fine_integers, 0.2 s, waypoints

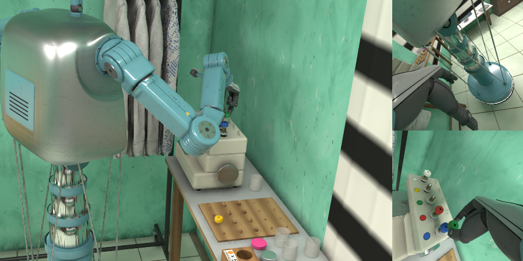R 449 -285 1049, 0 -1 -100, 99 13 -1, 10, tips 15 29 124, 16 63 125, 7 45 63. L 128 261 829, -1 9 -100, 8 99 9, 96, tips 15 12 123, 21 -106 124, 4 -106 125. Base. Camera -889 -1500 1752, 64 65 -40, 73 -68 6
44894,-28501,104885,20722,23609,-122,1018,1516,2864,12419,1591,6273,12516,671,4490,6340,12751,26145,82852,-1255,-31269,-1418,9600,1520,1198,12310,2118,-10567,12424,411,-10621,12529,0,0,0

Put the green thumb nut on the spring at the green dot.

47346,-23613,104885,20710,23632,-62,0,1612,3931,12101,1724,5276,12212,671,4492,6331,12750,26163,82824,-1256,-31273,-1408,9600,1520,1198,12310,2118,-10567,12424,410,-10621,12529,-9,-22,-4
